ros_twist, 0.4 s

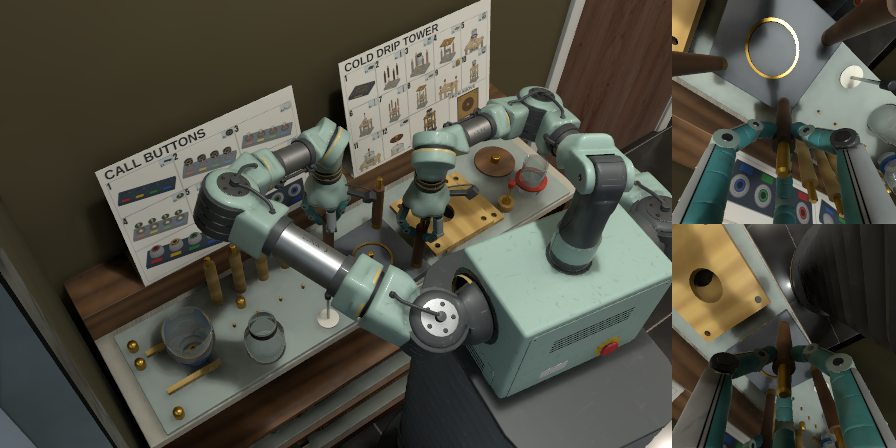R 356 40 166, 0 0 -100, -63 78 0, 18, tips 0 -17 146, 15 8 146, -15 9 147. L 460 210 162, 0 0 -100, -97 23 0, 18, tips 0 17 145, 15 -9 145, -15 -7 145. Base. Camera -392 571 1345, 56 -25 -79, -41 -91 0

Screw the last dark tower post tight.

right_twist: {linear: {x: 0.000, y: 0.000, z: 0.000}, angular: {x: 0.00, y: 0.00, z: 0.00}}
right_gripper: {position: 0.003}
right_thumb: {thumb_x: 0.000, thumb_y: 0.006, thumb_z: -0.004}
right_index: {index_x: -0.007, index_y: -0.003, index_z: -0.007}
right_middle: {middle_x: 0.007, middle_y: -0.004, middle_z: -0.007}
left_twist: {linear: {x: 0.000, y: 0.000, z: 0.000}, angular: {x: 0.00, y: 0.00, z: 0.00}}
left_gripper: {position: 0.016}
left_thumb: {thumb_x: 0.000, thumb_y: 0.000, thumb_z: 0.000}
left_index: {index_x: 0.002, index_y: 0.004, index_z: 0.002}
left_middle: {middle_x: 0.003, middle_y: -0.004, middle_z: 0.002}
cmd_vel: {linear: {x: 0.000, y: 0.000}, angular: {z: 0.000}}
